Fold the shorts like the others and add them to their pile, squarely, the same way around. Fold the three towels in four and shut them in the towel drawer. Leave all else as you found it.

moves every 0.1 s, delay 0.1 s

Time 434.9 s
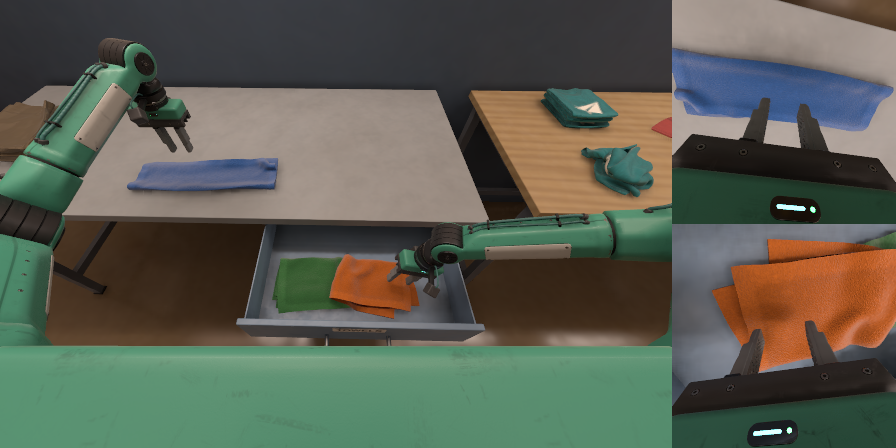C555 R546674324468595500405468503050e640575298 L395611391500600500400500499034e371584305 E500554

R500505500501500501500
R500505499
R500505499
R500505499
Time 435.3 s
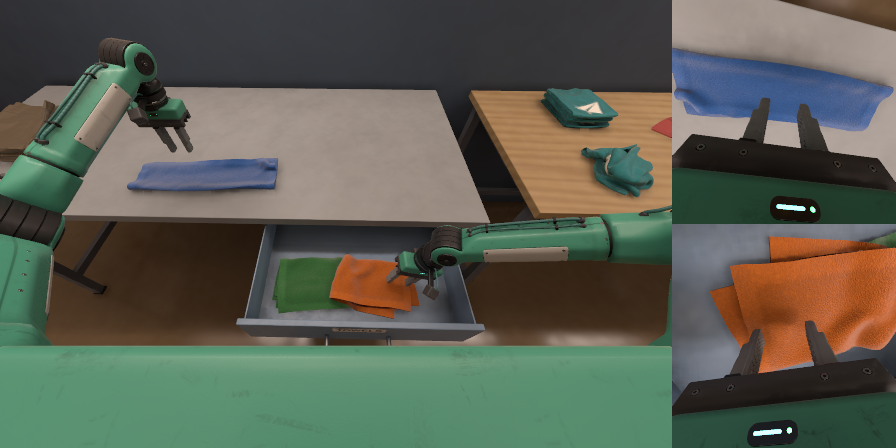C555 R545676325467594501406467502050e639577298 L395611391500600500400500499034e371584305 E500554

R500505499500499501500
R500505499
R500504499
hold
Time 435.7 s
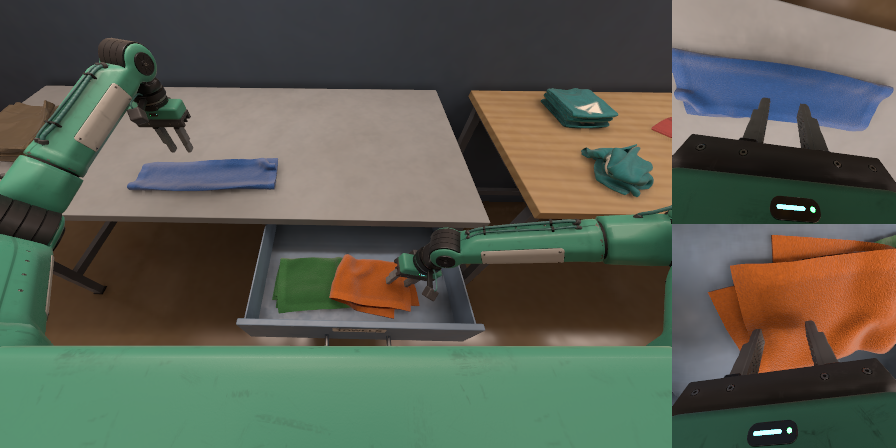C555 R545679325466594501406466502050e639578298 L395611391500600500400500499034e371584305 E500554

hold
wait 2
R500501500
hold
R499502499
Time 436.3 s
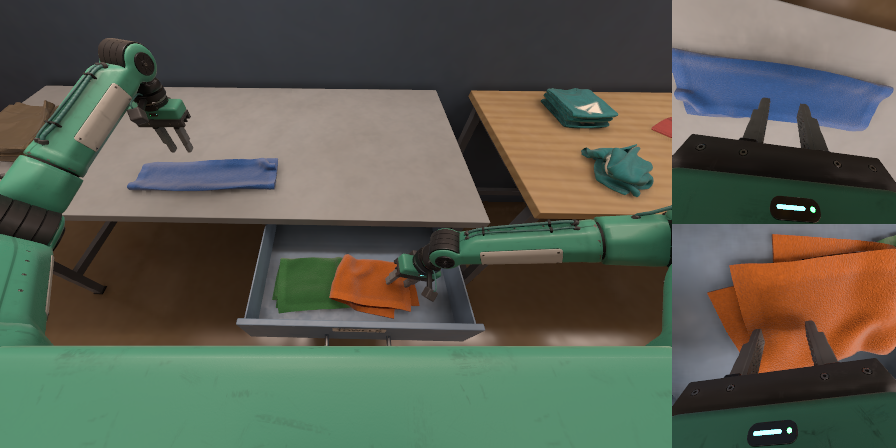C555 R545680325466594501406466502050e639579299 L395611392500600500400500499034e371584305 E500554

hold
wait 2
R501500499
R501501499
R501502499
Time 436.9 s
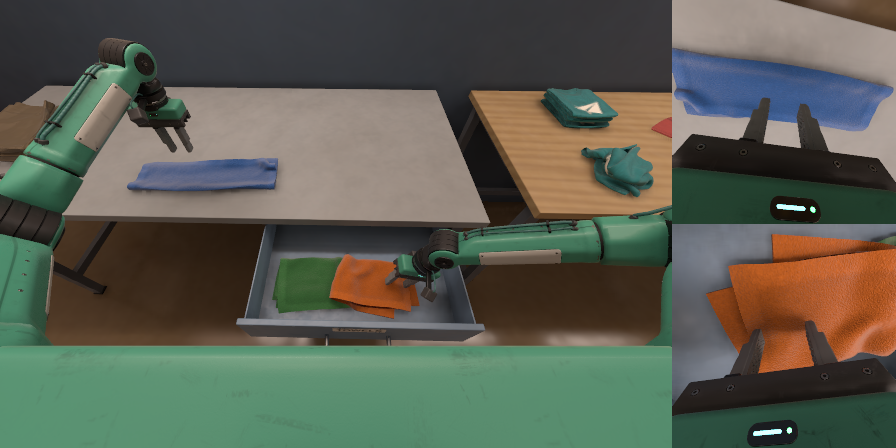C555 R545680325466594501406466502050e638579299 L395611392500600500400500499034e371584305 E500554

R500502500
R501502500
R500499499
R500499499
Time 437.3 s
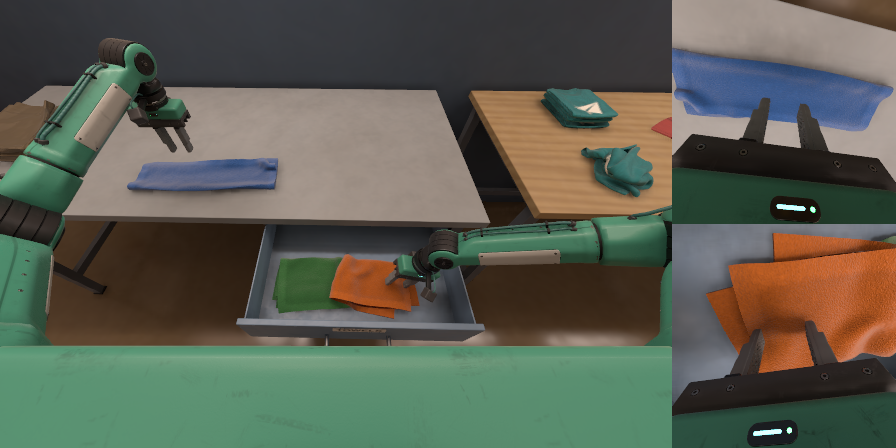C555 R545681325466594501406466502050e638579299 L395611392500600500400500499034e372584305 E500554

hold
hold
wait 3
R502500499
R504501499
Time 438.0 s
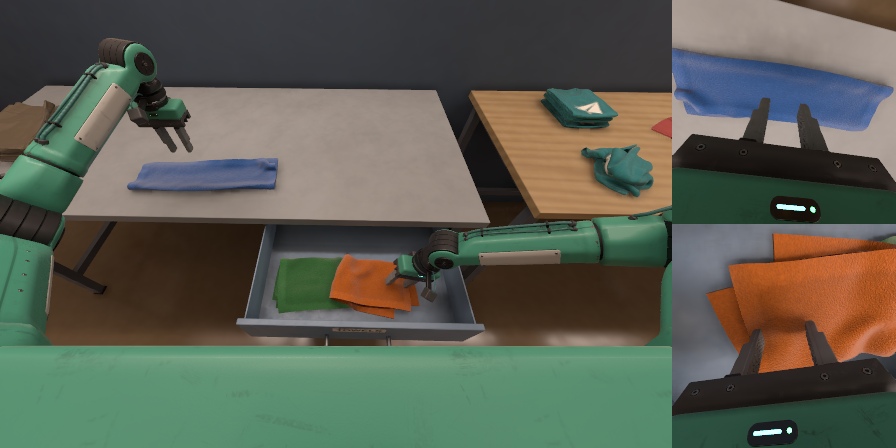C555 R545681325466594501406466502050e638579299 L395611392500600500400500499034e371584305 E500554

R506501499
R506502499
R506502499
R507502499
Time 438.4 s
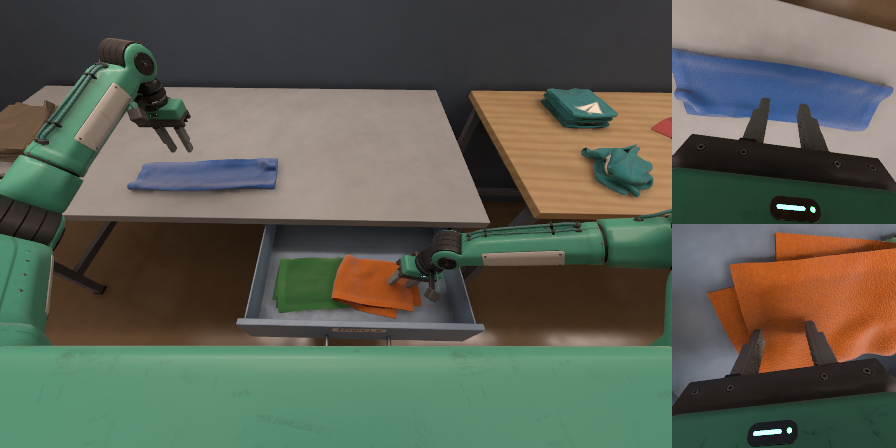C555 R548681325466594501406466502050e640579297 L395611392500600500400500499034e372584305 E500554

R507503499500501499500
R507503499500501498500
R508503499500500497500
R509504499500500497500
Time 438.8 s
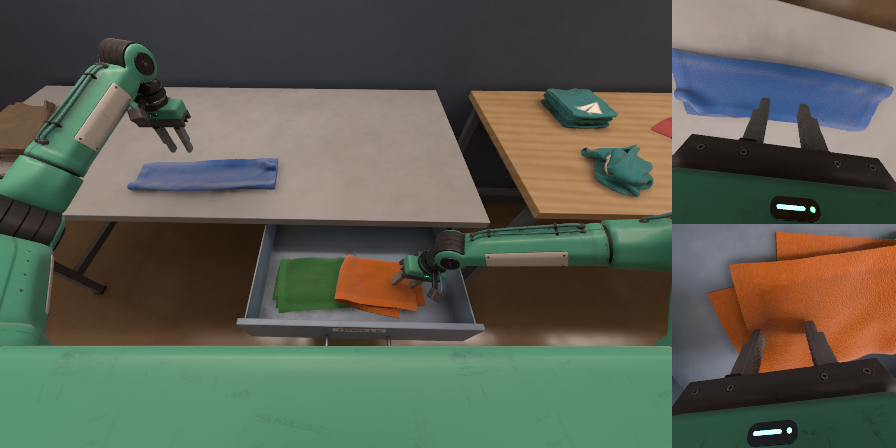C555 R551681325469595501405469502050e641578296 L395612392500600500400500499034e372584305 E500554

R506504499
hold
R502503498
hold
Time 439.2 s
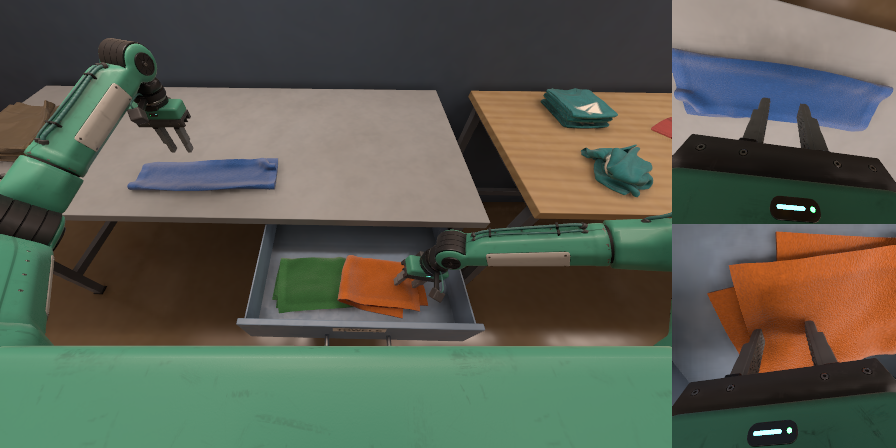C555 R552681325470595501405470502049e641578296 L395612392500600500400500499034e372584306 E500554

R501503499499500500500
R500499499500500500505
R501494499500496497500
R501487498500491493500
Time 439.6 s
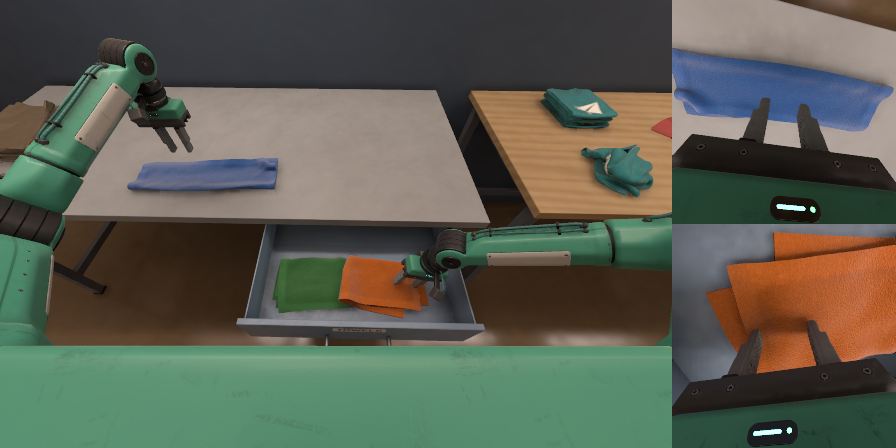C555 R552681325471596501404471502054e641578296 L395612392500600500400500499034e372584305 E500554

R499483499500487492500
R499484499500486492500
R501489499501485493500
R502494499502484495500
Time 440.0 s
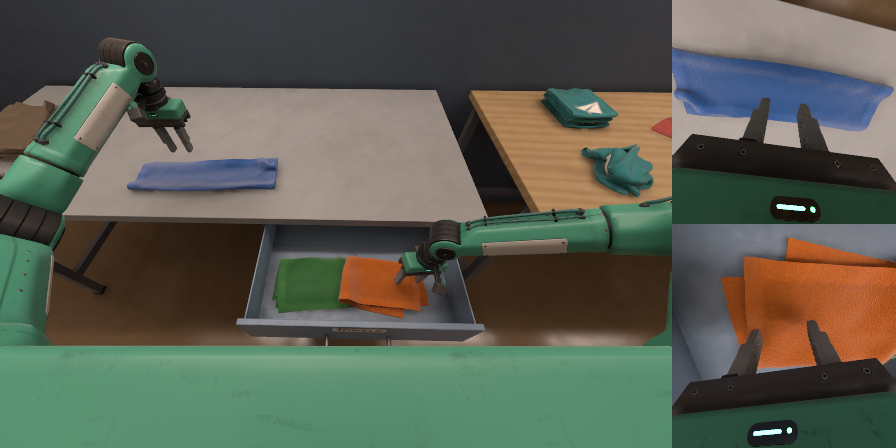C555 R552674325484599497403484480054e638573302 L395611391500600500400500499034e372584305 E500554

R502496499502483496500e492494510
R502497499502483497500e492492510
R502497499502484497500
R502497499502484497500
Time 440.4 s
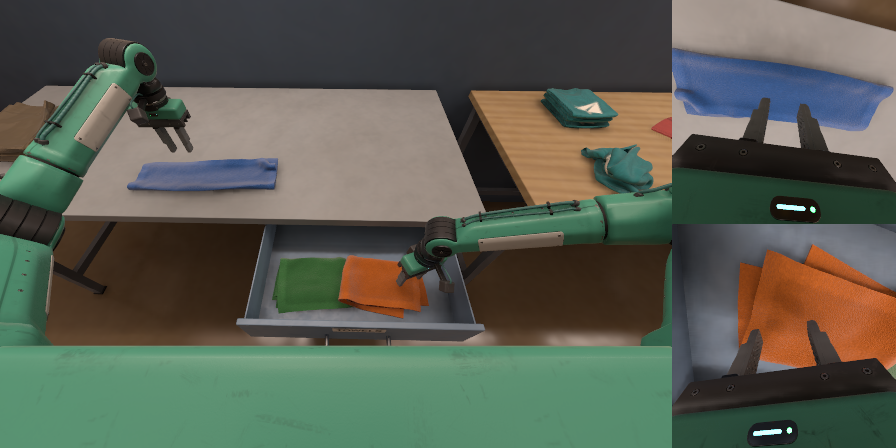C555 R553674325489599496409489459054e636571304 L395612391500600500400500499034e371584305 E500554

R503497499502483497500
R503498499502483497500
R503499499502484497500
R504498500502484497500
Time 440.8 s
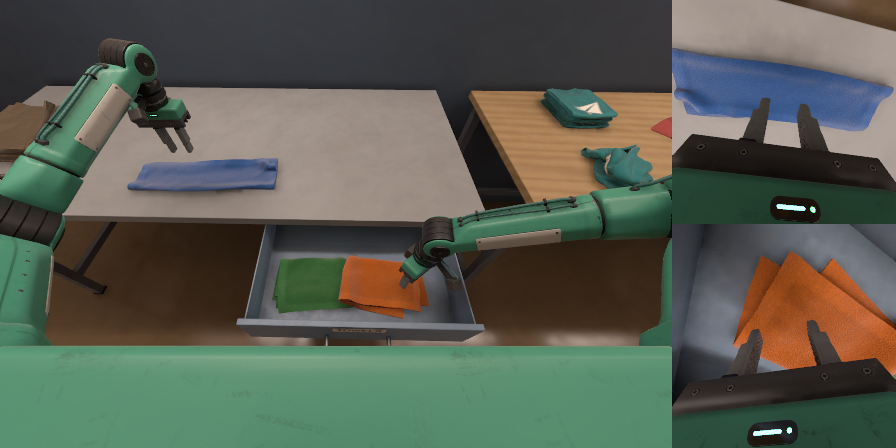C555 R554673324494600497422494438054e634569306 L395612391500600500400500499034e371584305 E500554

R504498500502484497500
R504499499502483497500
R504500499501483497500e499503501
R504500499501483498500e501506498
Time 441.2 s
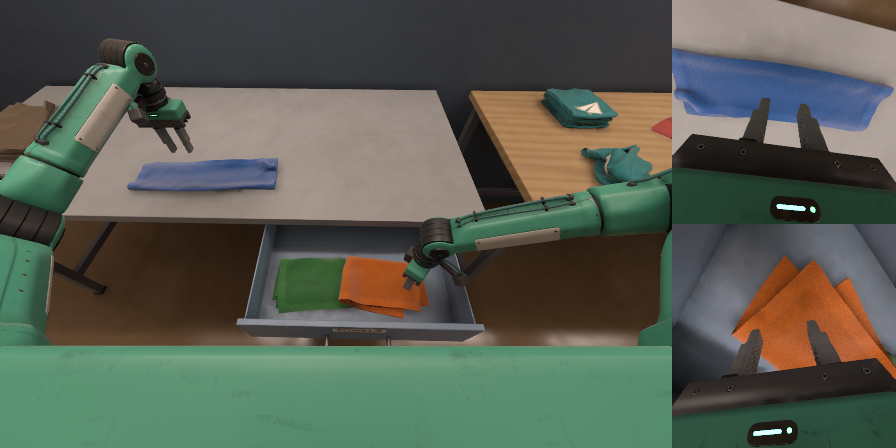C555 R556673325499600499440499420054e633567308 L395612391500600500400500499034e371584305 E500554

R505501499500484499500
R506503499500484500500
R507505500500483500500
R508506499500483500500e505506494
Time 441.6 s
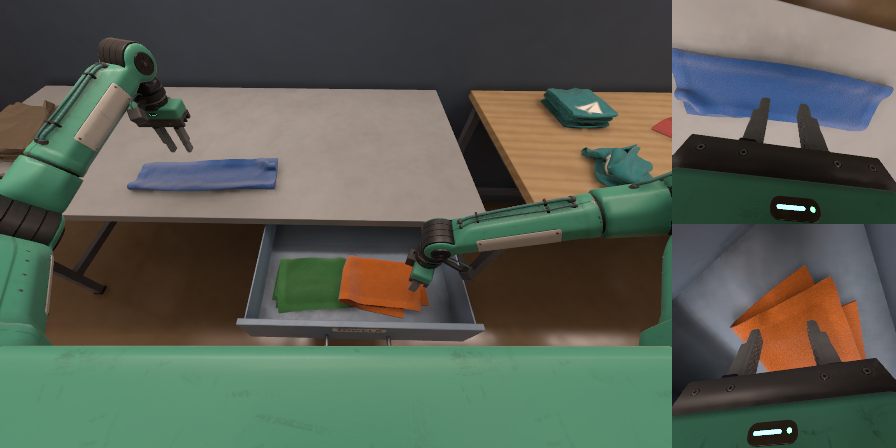C555 R558673325501600500461500408054e633568307 L395611391500600500400500499034e371584305 E500554

R507507499500483500500e505510493
R506509499500484500500
R504515500500488500500
R502522499
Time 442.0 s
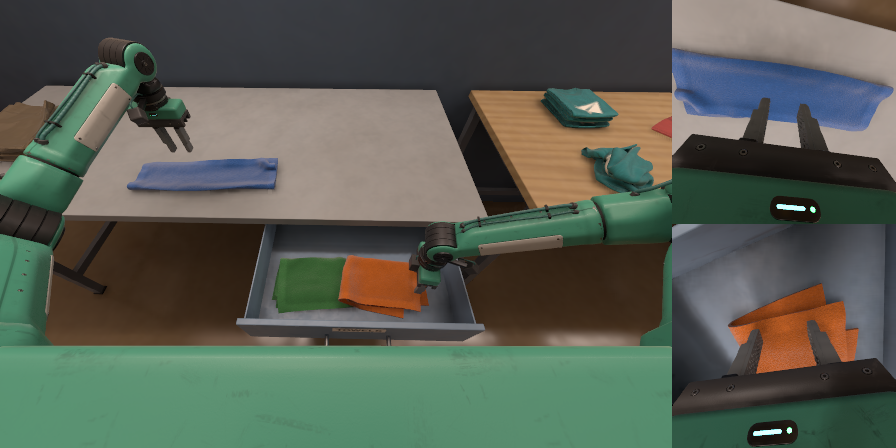C555 R561677325501600500484500401054e635570305 L395611391500600500400500499034e371584305 E500554

R501520499
R500509499
hold
hold
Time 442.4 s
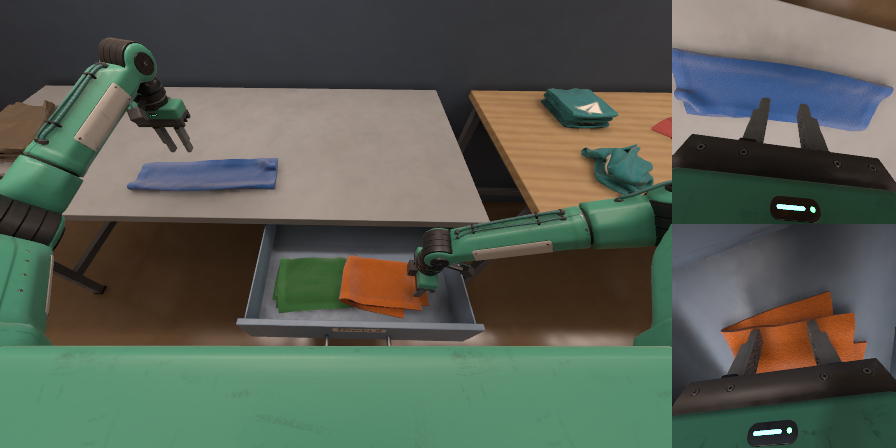C555 R561683325501600500487500401054e633574306 L395611392500600500400500499034e372584305 E500554

hold
R501502499
R501503499
hold
R500499499
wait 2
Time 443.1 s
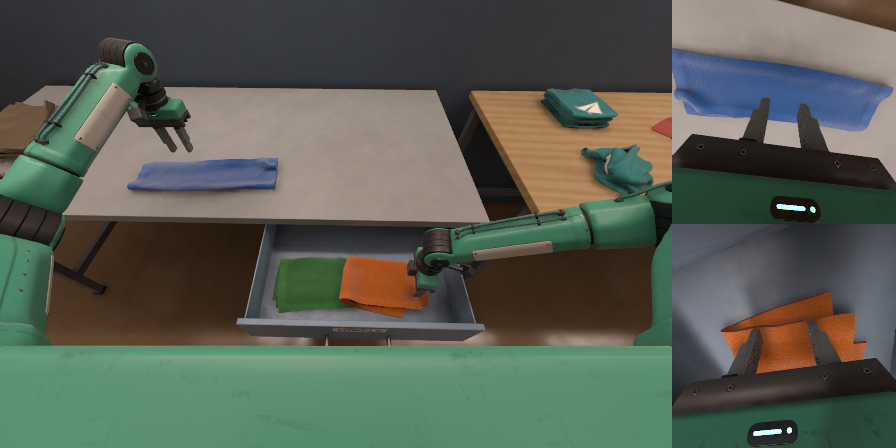C555 R561683325501600500487500401054e633574306 L395611392500600500400500499034e372584306 E500554

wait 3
R501501500
hold
R501501499
hold
R501502499
hold
hold
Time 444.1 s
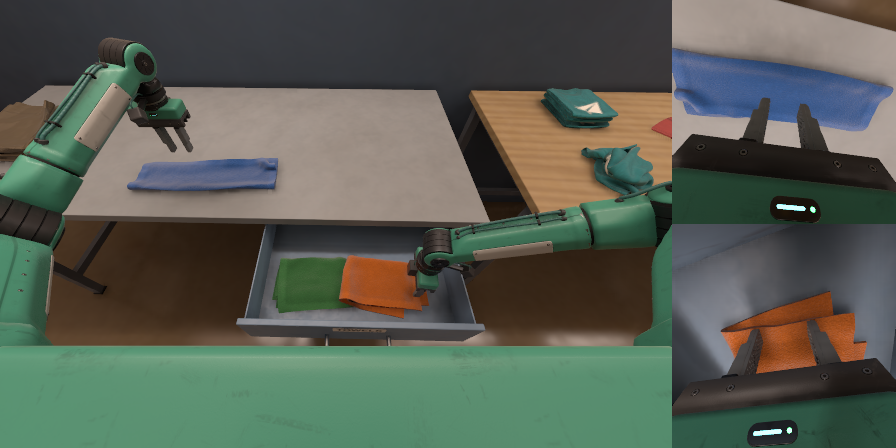C555 R561683325501600500487500401054e634574306 L395611392500600500400500499034e372584305 E500554

R501501499500500500490
R501501499500500500490
R500502499501500500490
R500502499501500500496
R501501499500500500503
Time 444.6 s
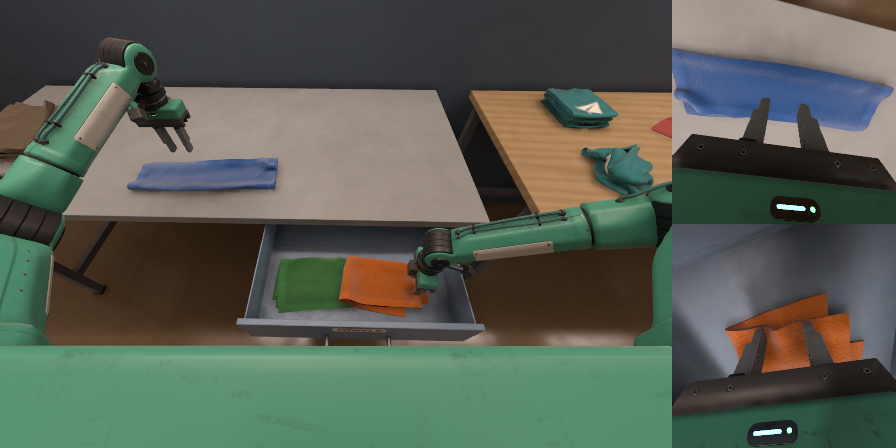C555 R561683325500600500487500401039e634574306 L395611392500600500400500499034e372584305 E500554

hold
R501502499
hold
hold
R501502499500501500490
